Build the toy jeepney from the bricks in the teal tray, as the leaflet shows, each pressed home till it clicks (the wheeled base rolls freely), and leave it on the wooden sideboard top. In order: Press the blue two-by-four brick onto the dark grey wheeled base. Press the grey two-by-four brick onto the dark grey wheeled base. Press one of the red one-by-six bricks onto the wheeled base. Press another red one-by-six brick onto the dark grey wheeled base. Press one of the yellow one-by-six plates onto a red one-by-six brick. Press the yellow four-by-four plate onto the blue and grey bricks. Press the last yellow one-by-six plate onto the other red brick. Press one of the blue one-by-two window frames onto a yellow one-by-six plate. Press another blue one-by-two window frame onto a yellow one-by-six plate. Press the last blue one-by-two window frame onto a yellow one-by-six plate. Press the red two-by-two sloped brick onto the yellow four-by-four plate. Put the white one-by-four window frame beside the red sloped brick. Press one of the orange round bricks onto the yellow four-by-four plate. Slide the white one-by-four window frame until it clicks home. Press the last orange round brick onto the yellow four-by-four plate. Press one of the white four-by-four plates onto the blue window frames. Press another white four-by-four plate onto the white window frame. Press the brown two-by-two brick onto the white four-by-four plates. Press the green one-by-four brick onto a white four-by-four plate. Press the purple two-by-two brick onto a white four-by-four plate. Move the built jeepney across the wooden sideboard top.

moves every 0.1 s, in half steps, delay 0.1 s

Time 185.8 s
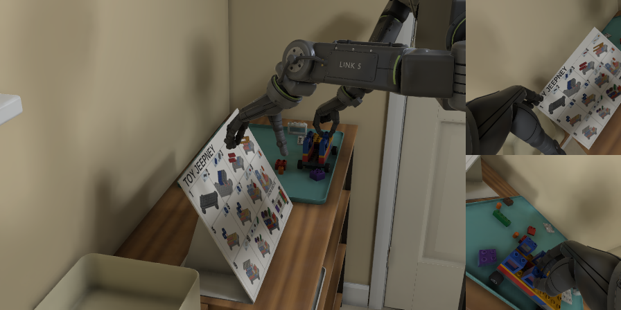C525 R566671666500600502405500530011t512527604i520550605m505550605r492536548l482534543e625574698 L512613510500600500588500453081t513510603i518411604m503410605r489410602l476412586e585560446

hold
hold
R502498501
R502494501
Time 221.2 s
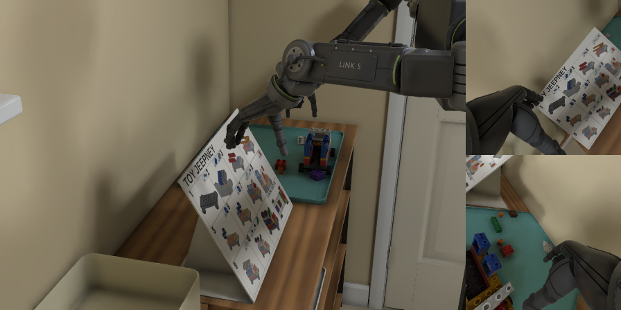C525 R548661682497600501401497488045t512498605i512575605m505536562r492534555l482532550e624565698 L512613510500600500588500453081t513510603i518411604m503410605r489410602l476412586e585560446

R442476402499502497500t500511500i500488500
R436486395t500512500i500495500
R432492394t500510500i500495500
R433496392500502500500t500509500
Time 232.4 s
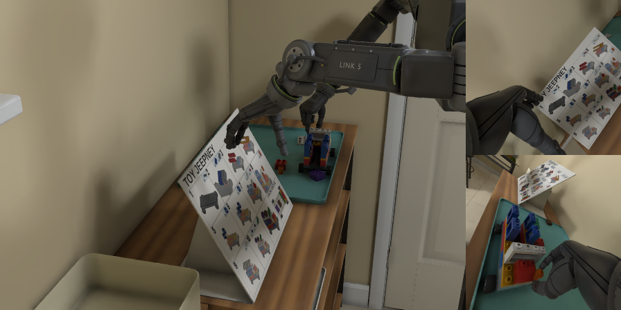C525 R559677686499600497420497440013t513522604i514557606m506537558r491535552l482533546e622575698 L512613510500600500588500453081t513510603i518411604m503410605r489410602l476412586e586560446

R503496499i499500500r500500502l500500501e502500501
R501484498m500500502l500500501e513498500
R501466498l500500501e536500499 Le498504499
R503458499503500499500r500500501l500500501
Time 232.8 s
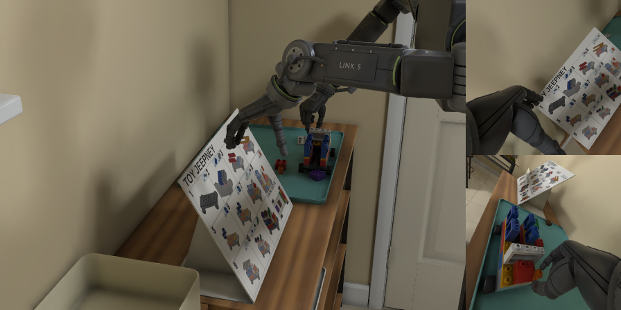C525 R559675686498600497420497440012t513522604i513557606m505537562r491534554l481534548e623575698 L512613510500600500588500453081t513510603i518411604m503410605r489410602l476412586e586561446

R508464502506500496500
R512476503509500495500r500499501l501500501
hold
hold
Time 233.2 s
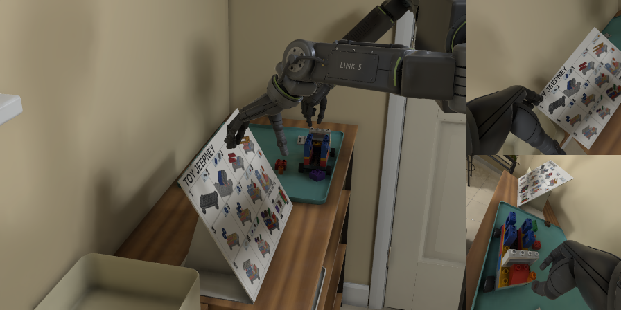C525 R560669687500600500420500440012t513522604i513557606m505537562r491534555l482533549e629574698 L512612510500600500588500453081t513510603i518411604m503410605r489410602l476412586e586561446

Rl500499501
hold
hold
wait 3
R501498498
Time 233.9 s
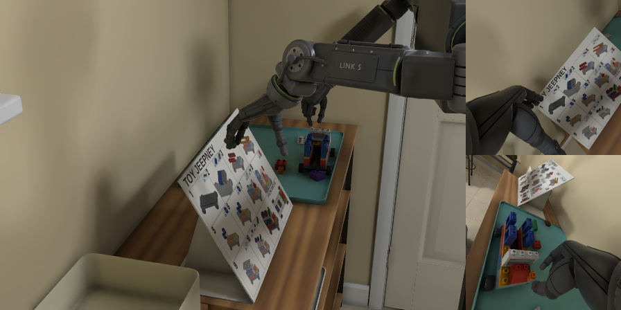C525 R560669687500600501420501440012t513522604i513557606m505537562r491534556l482533550e630573698 L512613510500600500588500453081t513510603i518411604m503410605r489410602l476412586e586561446

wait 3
Rt500504500i500494500
hold
Rt500504500i500493500
Rt500504500i501494500
Rt500504500
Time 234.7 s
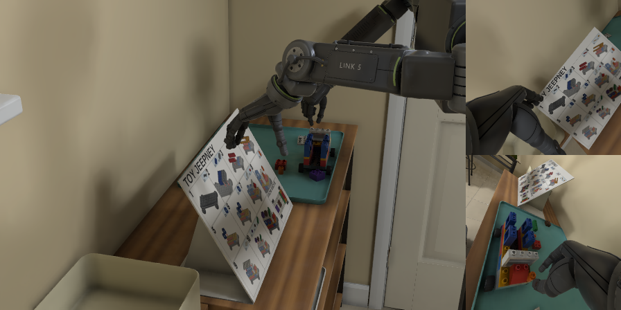C525 R560669687500600501420501440006t513526604i513552606m505537562r491534556l482533550e630573698 L512613510500600500588500453081t513510603i518411604m503410605r489410602l476412586e586561446

Rt500504500
Rt500501500i500497499
Rt500505498i501493497m500500499r500500499l501500499
R503506499t500502500i499500500m500499500r501500500l501500500
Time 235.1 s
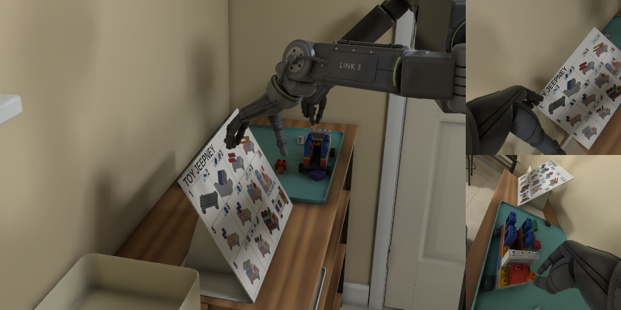C525 R560669687500600501420501440000t513530604i514546605m505537562r491533556l482533550e630573698 L512613510500600500588500453081t513510603i518411604m503410605r489410602l476412586e586561446

R504518500i500502501
R504524500499500502500m500500501
R503520499i500501500
R503514499r499500500
